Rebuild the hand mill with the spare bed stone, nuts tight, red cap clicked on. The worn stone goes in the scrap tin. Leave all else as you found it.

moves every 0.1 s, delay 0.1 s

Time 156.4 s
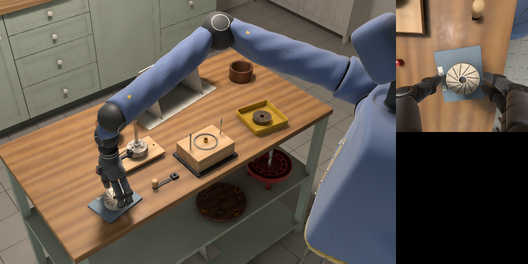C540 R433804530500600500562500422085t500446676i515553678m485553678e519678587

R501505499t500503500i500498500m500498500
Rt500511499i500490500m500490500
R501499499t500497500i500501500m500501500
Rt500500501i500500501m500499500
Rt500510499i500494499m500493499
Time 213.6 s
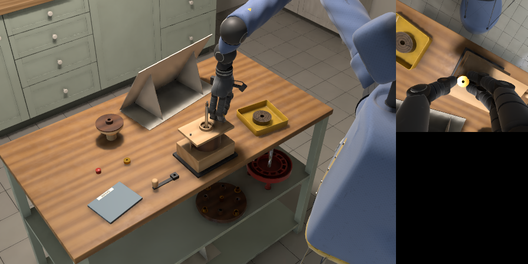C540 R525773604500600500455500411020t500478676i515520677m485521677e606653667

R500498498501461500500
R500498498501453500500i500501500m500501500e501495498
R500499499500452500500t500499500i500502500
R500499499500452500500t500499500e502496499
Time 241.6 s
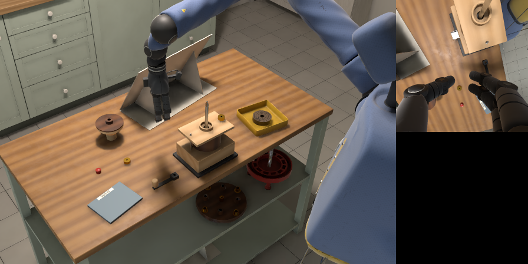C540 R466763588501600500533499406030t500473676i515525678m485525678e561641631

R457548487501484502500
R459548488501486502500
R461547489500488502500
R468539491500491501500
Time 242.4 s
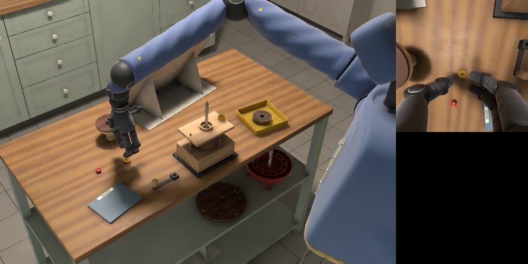C540 R436797580501600500563499422030t500473676i515525678m485525678e533665611

hold
R501509499
R501518499
R501523499
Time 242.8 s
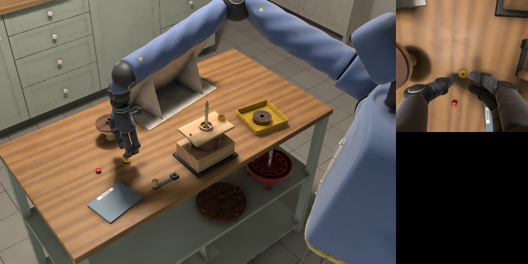C540 R436798581500600500563500422030t500473676i515525678m485525678e533666612

R500522499t500503500i500497500m500497500
R501518499i500499500m500498500e495520503
R501512499i500498500m500498500e496519504
R501505499t500503499i500498499m500497499e497513502
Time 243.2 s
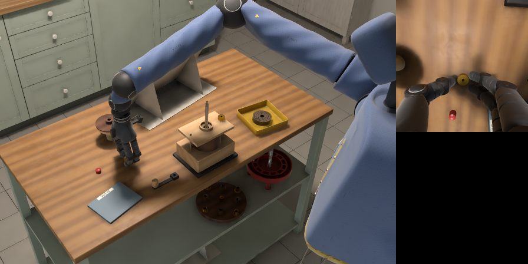C540 R436808581500600500563500422026t500475676i515523678m485524678e531673613

Rt500501500i500499500m500499500e498507500
Rt500503499i500498499m500497499
Rt500506498i500496499m500495499
Rt500502501i500499501m500498501
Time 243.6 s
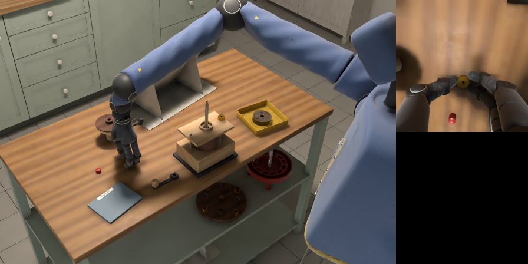C540 R436810581500600500563500422022t500477676i515522677m485522678e531676614

Rt500497501i500498501m500497501
Ri500498501m500502500
Ri500496500m500502500
Ri500495500
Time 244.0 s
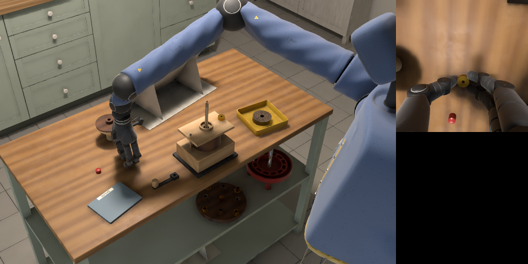C540 R436810581500600500563500422020t500477676i515520678m485519678e531676614

Ri500495500
Ri500495500
Ri500499500
Rt500504499i500498499m500497499
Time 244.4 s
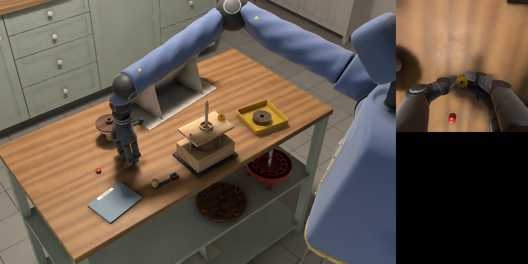C540 R436810581500600500563500422020t500476676i515515678m485522678e531676614

Rt500506498i500497498m500496498
Rm500496499
Rt500504499i500496499
Rm500498500
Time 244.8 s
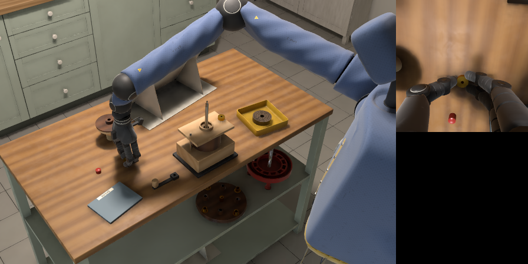C540 R436810581500600500563500422016t500478676i515515678m485519677e531676614

Rt500504499i500494498m500497499
Rt500505498m500497499
Rt500506498i500493497m500497499
R501497499m500497499
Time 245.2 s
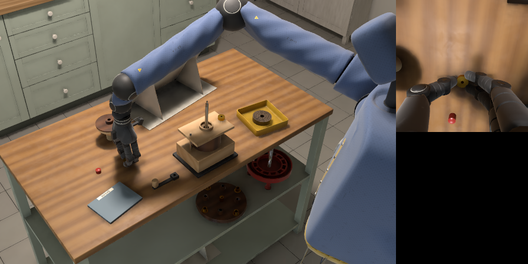C540 R436810581500600500563500422015t500478676i515515678m485517677e531676614

R502485499500499500500
R505471499500497500500
R518459498500490500500t500507498m500496499
R533455498500482500500t500506498
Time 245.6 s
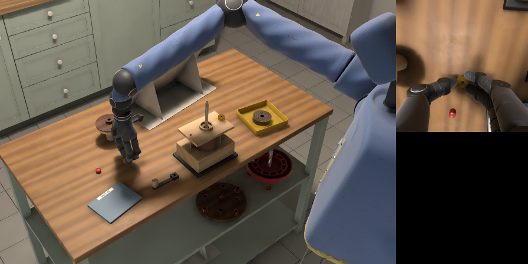C540 R437804581500600500564500423015t500479676i515514678m485517677e533672615

R544454500500475500500t500507498e531455517
R550457500500471499500t500508498i500492498m500495499e534454515
R552461499500469498500t500509497i500491497m500495498e535457514
R551464498500467498500m500494498e536460513
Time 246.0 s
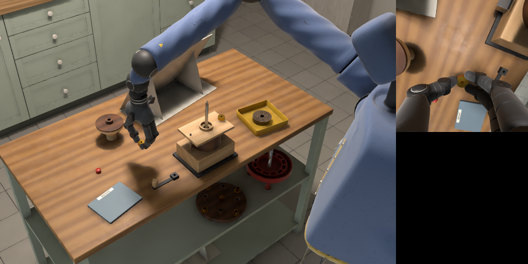C540 R454785581499600500586501450014t500479676i515514678m485517677e547652622

R552464499500467499500t500510496i500490496m500493497e539462513
R554464499500468499500t500510497m500493498e542463512
R555465499500471498500e542466512
R552468499500475498500e541471511
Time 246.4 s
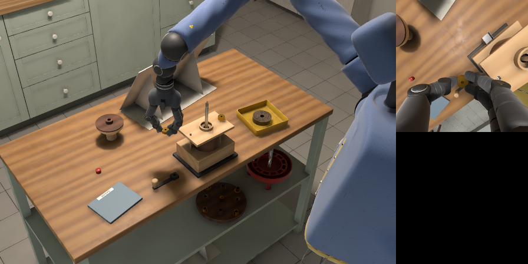C540 R477770581498600500600502496014t500479676i515514678m485516677e566633628

R541475498500483498500e533479509
R529483498500490498500e522488506
R514492499499495499500e511495504
R504500499e501501502
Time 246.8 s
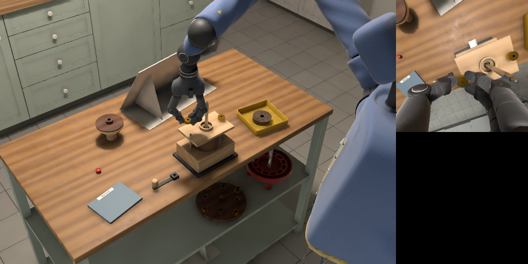C540 R495759580499600500597501523014t500479676i515514678m485516677e581623632

R500501499500500499500t500508497i500491497m500495498e497503501
R500500498t500506498i500493498m500496499
R501499498
Rm500496498
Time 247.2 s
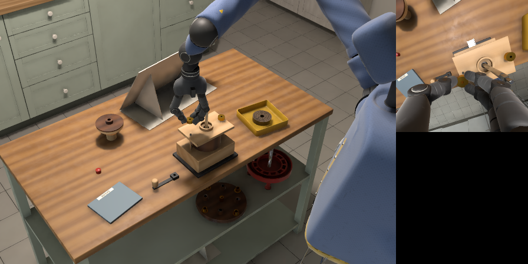C540 R496760581500600500597500524014t500479676i515514678m485517677e581623632

R501499499
hold
hold
hold
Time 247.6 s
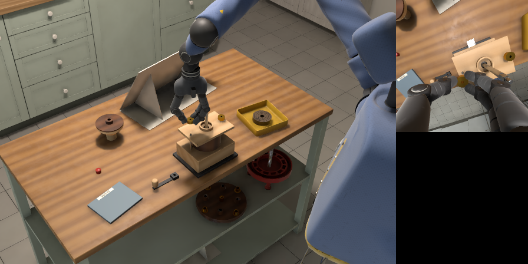C540 R496760581500600500597500524014t500479676i515514678m485517677e581623632

hold
hold
R501498498
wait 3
R501510497e493516510
R502521497e488528518
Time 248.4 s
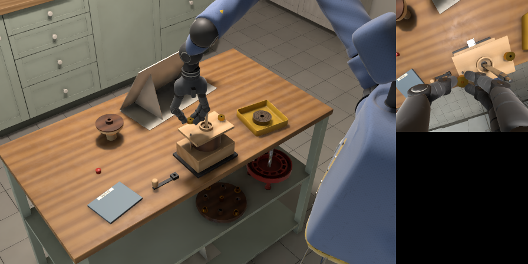C540 R496760580500600500597500524014t500479676i515514678m485517677e582623632

R501526499e486527515
R500522499
R501516498t500507498i500492497m500495499
R502510497i500493497
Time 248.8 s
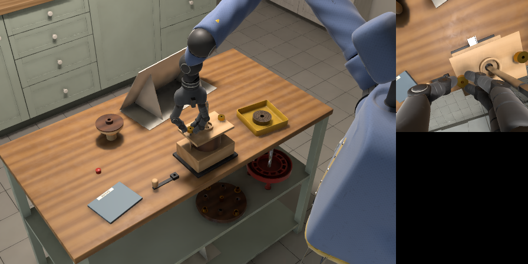C540 R496771580500600500597500524014t500479676i515514678m485517677e576632637

R501504498
Rm500496498
Rt500508497i500492497m500496498
Rt500507497i500493497
R501499498500503500500t500509497i500492497
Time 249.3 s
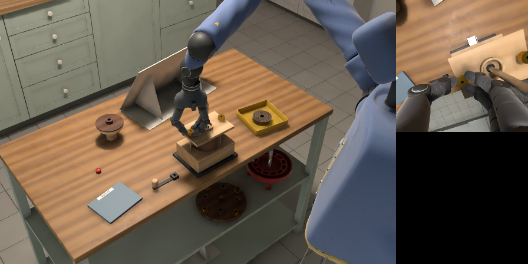C540 R496773580500600500597500524014t500479677i515514678m485516677e575634638

R501499498500520500500t500513495i500488495m500492497
R501499498500539500500t500516494i500486495m500490497e498512508
R501499498500548500500t500518493i500485494m500488496
R500499498500548500500t500520491i500484493m500487495e498513509
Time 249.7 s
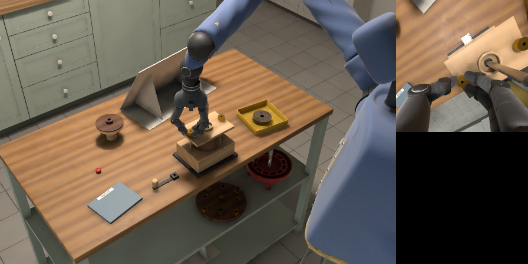C540 R496773580500600500600500495013t500479676i515514678m485515676e575636639

R500499498500548500500
R500499498500548500500e498513509
R501499498500547500500t500519492
R501499498500547500500e499513509
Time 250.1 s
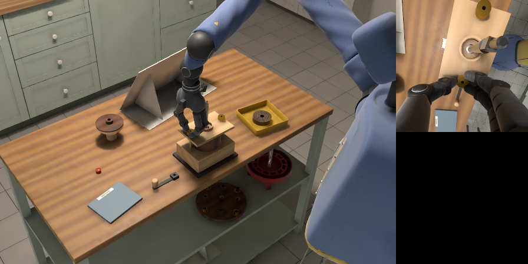C540 R496773580500600500571500430012t500480676i515513678m485515677e574641643

R500499499500548500500
R501499499500548500500e500513508
R501499499500548500500t500514495i500489496m500491497
R501499498500547500500t500504499i500497499m500497499e499513508
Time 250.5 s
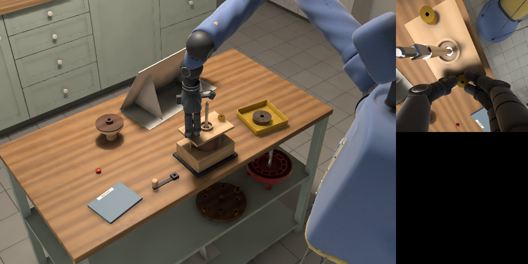C540 R497773580500600500508500400012t500480676i515513678m485515677e574646646

R501499498500545500500t500499500i500501500m500501500
R501500499500532500500t500498500i500502500m500502500e500508505
R501500499500514500500t500497500i500503500m500503500
R501499499500488500500t500497500i500503500m500503500
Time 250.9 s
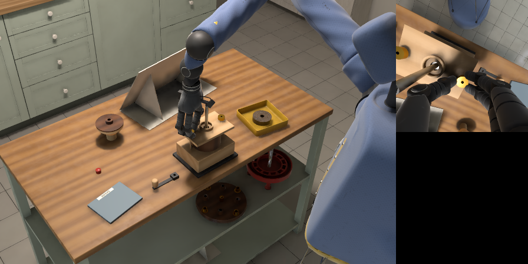C540 R497773580500600500448500414016t500478677i515515678m485517677e574650648

R500498499501465500500i500503500
R499498499501455500500t500501500e500490494
R499498498500452500500
R500497498500452500500e501490495
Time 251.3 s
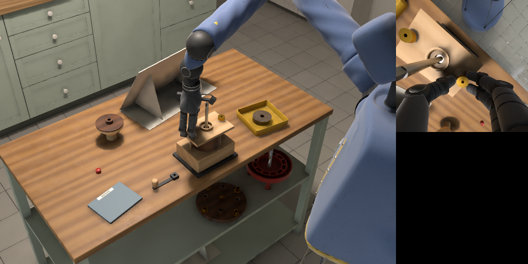C540 R497773581500600500485500401022t500475677i515519678m485520677e574648647

R500498499501453500500i500499500
R499498498500453500500i500503500e501490493
R500499498500452500500t500499500i500504500m500502501
R500497498500452500500e501490493
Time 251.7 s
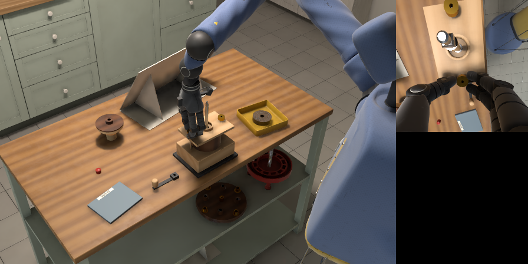C540 R496773580500600500554500416021t500476677i515519678m485520677e574643644

R501498498501452500500
R500498497500451501500t500504500i500497500m500497500e500489492
R500499498500450500500t500506498i500495499m500497499
R500498498500452500500t500503500i500497500m500498500
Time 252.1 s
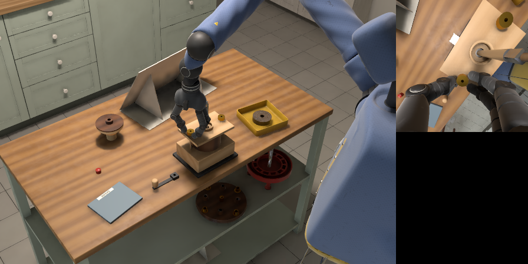C540 R496773580500600500596500473023t500476677i515522678m485521678e575637640

R501499498500467500500t500506498i500496499m500497499
R501498498500486500500t500511496i500492497m500492498
R501499499500513500500t500514494i500489495m500490496e500503501
R501499499500537501500t500511496i500492497m500493498
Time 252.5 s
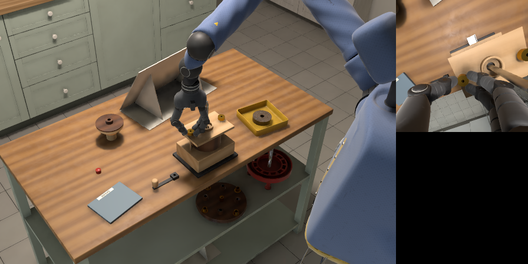C540 R496773580500600500598500522016t500480676i515519678m485517677e575635638

R501498499500548501500
R501498499500550500500e498514510
R501499499500550499500m500495498
R501499499500548500500t500509497i500494499e498513509
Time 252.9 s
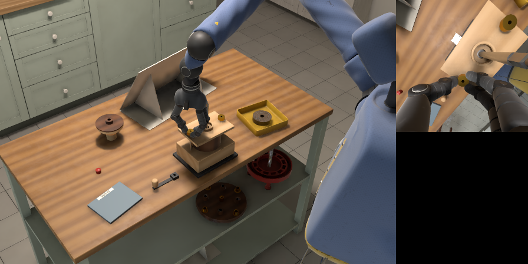C540 R496773580500600500592500460014t500480676i515517677m485516677e575639641

R502499499500547500500t500508497i500495499m500496499
R502499498500548500500e498513508
R502499498500548500500t500507498i500497499m500497499
R502499498500547500500t500506498i500498499m500498499e499512508
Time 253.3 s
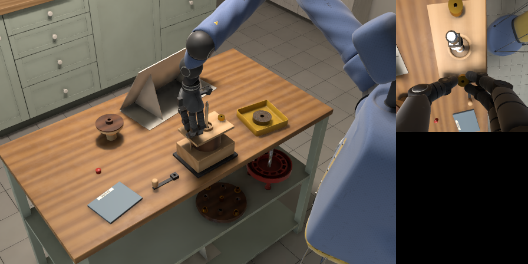C540 R496773580500600500542500409014t500480676i515517677m485516677e575644645

R502499498500547500500t500505498m500499499
R502499498500548500500t500504499i500499500m500499500e499512507
R502499498499546500500t500503499m500499500
R502499497500532500500t500501500i500499500m500499500
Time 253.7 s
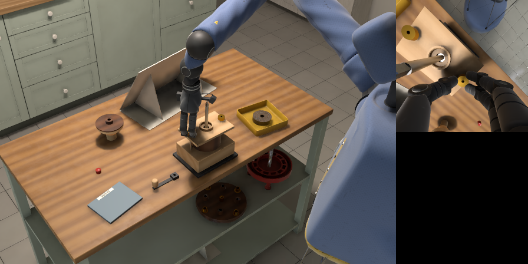C540 R497773581500600500472500404015t500480676i515518677m485517677e574648647

R501499498500514500500t500499500i500500499m500500499
R500499497500488500500t500498500i500502500m500501500e500498499
R500499498500465500500t500497500i500503500m500503500
R500499498501454500500i500503500e500491494
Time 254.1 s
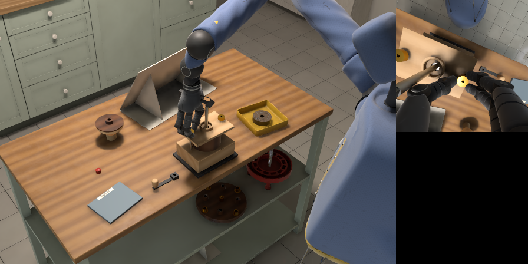C540 R497773580500600500453500412018t500478677i515518677m485518677e574650648

R500499499501452500500
R499498499500452500500e501491494
R499498499500452500500
R499499498500452500500i500501500m500501500e500490493
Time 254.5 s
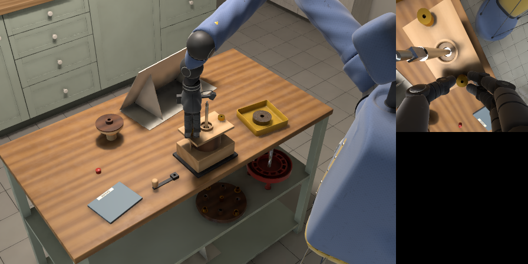C540 R496773580500600500521500402023t500475677i515521677m485521677e575645646

R500499498501453500500i500502500m500502500
R500498498501453500500
R501499498500452500500e500491493
R500499498500451500500t500504500i500497501m500497501
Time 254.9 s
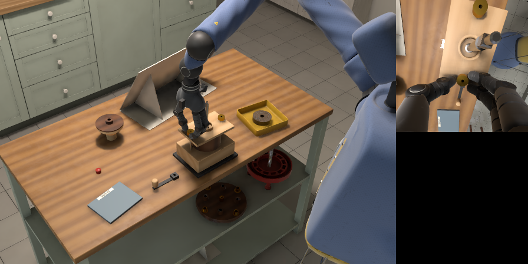C540 R496773580500600500580500440024t500476677i515523677m485522677e574640642

R500498498501450500500t500503499i500499500m500499500
R500498497500452500500t500502500i500499500m500499500e500490491
R501498498500466500500t500504499i500497499m500497499
R501498498t500512496i500491497m500491497
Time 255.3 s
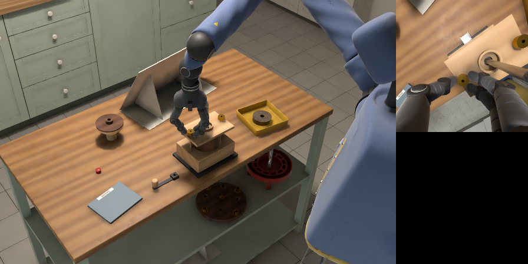C540 R496773580500600500600500509021t500478676i515521678m485521678e575635638

R501499499500513500500t500519492i500485495m500485495
R500499500500537500500
R501499500500548500500t500516493m500491497e499514511
R502499500500550500500t500514495i500490497m500493498
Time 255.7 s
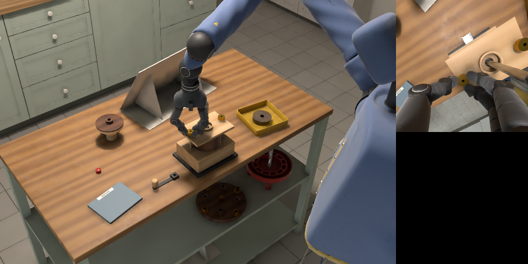C540 R496773580500600500600500497013t500481675i515518677m485516676e575636639

R502499499500550500500t500512495i500492497m500494498e499513510
R502499499500549500500t500511496i500493498m500495499
R502499499500548500500t500510496i500494498m500496499e499513509
R502500499500548500500t500510497
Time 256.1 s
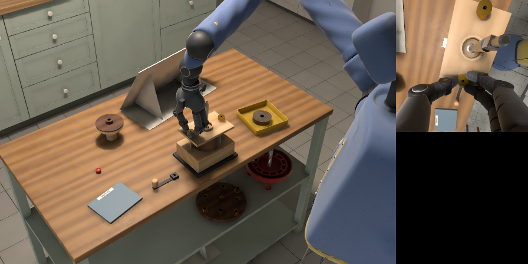C540 R496773580500600500572500430014t500481676i515518677m485516677e575641643

R502499498500548500500t500508497i500495499m500497499e498513508
R503499498500548500500i500496499m500498499
R503500498500548500500t500507498e499513507
R503500498499548500500t500506498i500497499m500499500
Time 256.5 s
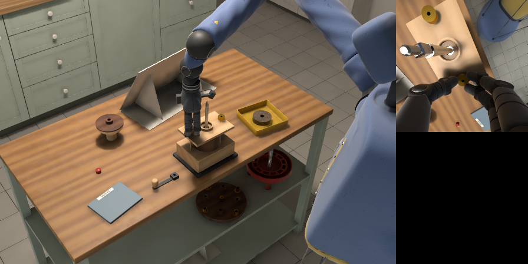C540 R496773581499600500508500400015t500480676i515518677m485516677e574646646

R503500497499546500500t500504499i500498500e498513506
R502500497500533499500t500502500i500499500m500499500
R501500497500516499500t500499500i500501500m500500499
R501500497500506500500t500498500i500502500m500501500
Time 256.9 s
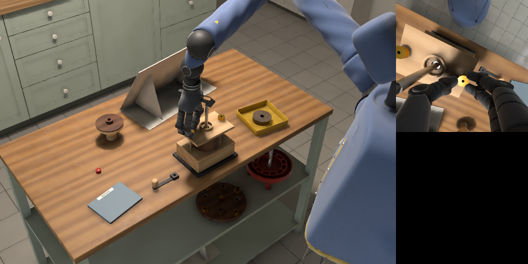C540 R497773581500600500448500415016t500480676i515519678m485517677e574650648

Rt500497500i500503500m500503500
Rm500502500
hold
R500498498500498500500
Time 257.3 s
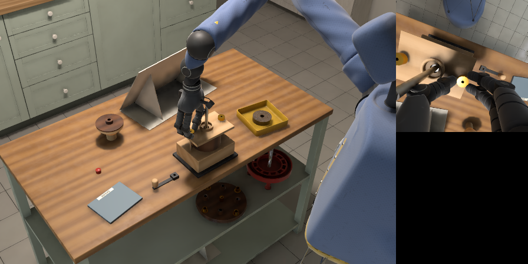C540 R497773580500600500443500418021t500477677i515521678m485520677e574651649

R500498499500482500500
R500499499500463500500i500501500m500502501e500493495
R500499499501454500500t500499500m500503501
R500498498501453500500i500502500
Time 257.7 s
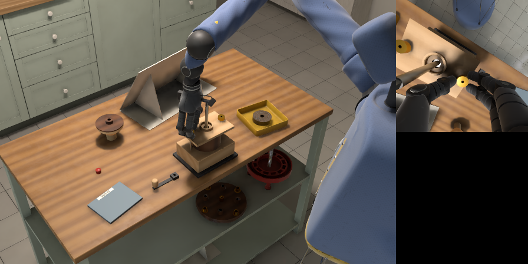C540 R497773580500600500468500405022t500476677i515522678m485520677e574649648

R500498498500453500500e500492494
R499499499500453500500i500501500m500501500
R499499499500452500500e500490493
R500499499501452500500m500501500
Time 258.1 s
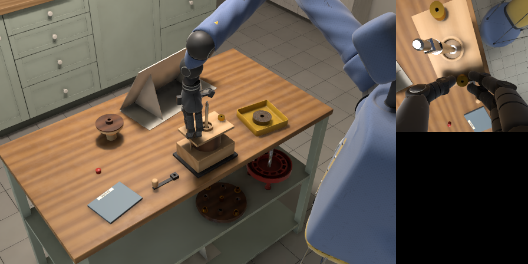C540 R496773580500600500538500407025t500475677i515523678m485522678e575644645

R500498497501452500500
R500499498500452500500e500491493
R500499498500451500500t500504500i500496500m500496500
R501498498500451500500t500503499i500498500m500498500
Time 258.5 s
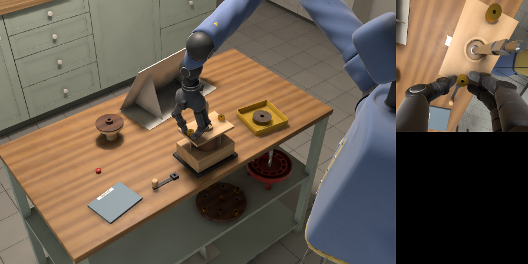C540 R496773580500600500590500456026t500475677i515523678m485523678e574639641

R501498497500452500500t500502500e500490491
R500498498501466500500t500505498i500497499m500497499
R500498498500486501500t500512496i500491497m500491497
R501499499500513501500t500519492i500485495m500486495
